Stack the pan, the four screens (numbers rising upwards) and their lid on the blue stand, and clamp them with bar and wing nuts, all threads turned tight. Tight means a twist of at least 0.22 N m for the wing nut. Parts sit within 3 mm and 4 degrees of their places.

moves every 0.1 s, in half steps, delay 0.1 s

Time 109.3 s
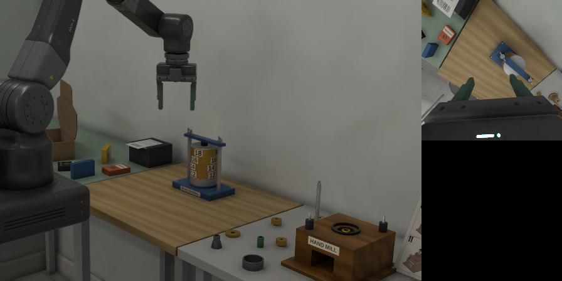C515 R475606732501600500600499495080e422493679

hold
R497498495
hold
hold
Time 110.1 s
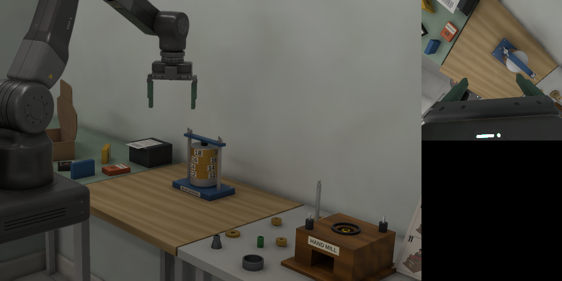C515 R474605731500600500600500495110e421492678

hold
hold
hold
hold
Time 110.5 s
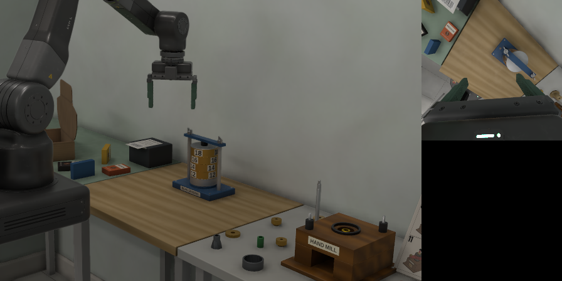C515 R474605731500600500600500495110e421492678

done
